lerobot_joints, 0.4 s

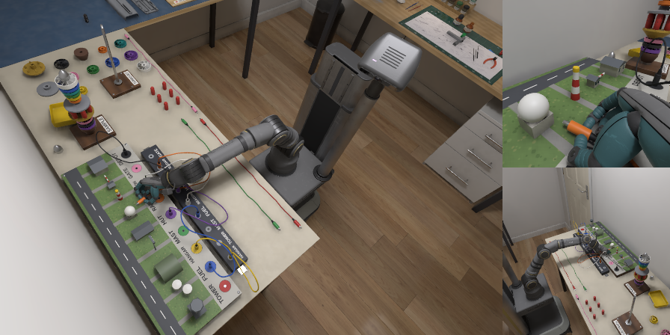R joints -7 31 -14 66 -29 41 102, 685 -84 26, 62 16 -77, 25 -97 0, 3, tips 15 27 90, 15 48 91, 6 37 58. Torso joints 231. Base. Camera 805 411 987, -43 -33 -84, -75 65 13
{"j1.pos": -7.2, "j2.pos": 30.6, "j3.pos": -14.1, "j4.pos": 66.4, "j5.pos": -29.0, "j6.pos": 41.2, "j7.pos": 102.0, "grip.pos": 3, "thumb_x.pos": 15.3, "thumb_y.pos": 27.1, "thumb_z.pos": 89.7, "index_x.pos": 15.5, "index_y.pos": 47.8, "index_z.pos": 90.8, "middle_x.pos": 5.7, "middle_y.pos": 36.7, "middle_z.pos": 58.1, "t1.pos": 231.1, "forward.pos": 0.0, "left.pos": 0.0, "turn_left.pos": 0.0}

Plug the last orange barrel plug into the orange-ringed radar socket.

{"j1.pos": -6.9, "j2.pos": 30.7, "j3.pos": -13.6, "j4.pos": 65.5, "j5.pos": -28.5, "j6.pos": 42.2, "j7.pos": 100.9, "grip.pos": 0, "thumb_x.pos": 15.5, "thumb_y.pos": 33.3, "thumb_z.pos": 87.8, "index_x.pos": 16.7, "index_y.pos": 42.8, "index_z.pos": 88.9, "middle_x.pos": 5.7, "middle_y.pos": 36.7, "middle_z.pos": 55.3, "t1.pos": 230.9, "forward.pos": 0.0, "left.pos": 0.0, "turn_left.pos": 0.0}
